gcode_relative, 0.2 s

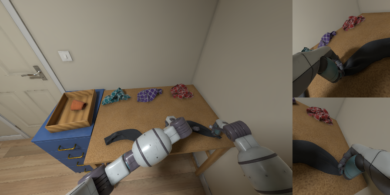R 522 -517 819, 2 -2 -100, 83 -56 2, 0, tips 21 57 149, 30 68 153, 6 67 152. L 580 -223 819, 3 0 -100, -100 -6 -3, 0, tips 23 -53 150, 30 -72 153, 6 -69 152. Base. Head -6 41. Camera 165 -8 1506, 75 -8 -66, -10 -99 0

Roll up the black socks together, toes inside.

T1 M100 (thumb) 0.1 1.0 -0.1
T1 M100 (index) 0.0 -2.7 -0.8
T1 M100 (middle) 0.2 -1.5 -0.5
T2 M100 (index) 0.1 0.9 0.1
T2 M100 (middle) 0.0 1.8 -0.4
